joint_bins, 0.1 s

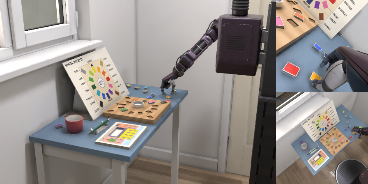R joints 82 71 -126 116 17 -40 87, 424 -285 42, -1 0 -100, 100 2 -1, 20, tips 12 16 104, 13 62 106, 6 37 63, -8 34 55, -18 33 50. Torso joints 629. Base. Camera -98 1393 623, 36 -88 -31, -92 -38 -1

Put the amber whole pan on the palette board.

126 128 131 128 129 128 127 64 128 128 128 128 128 128 128 128 128 128 128 128 128 128 128 128 128 128 128
